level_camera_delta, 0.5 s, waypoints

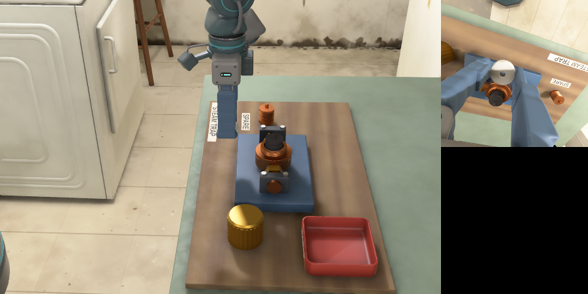R 4 568 908, 0 100 0, 5 0 100, 41. Base. Camera 691, -1 57 82, 100 2 0

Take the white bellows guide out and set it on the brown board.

R481587501501499501495 B500500500
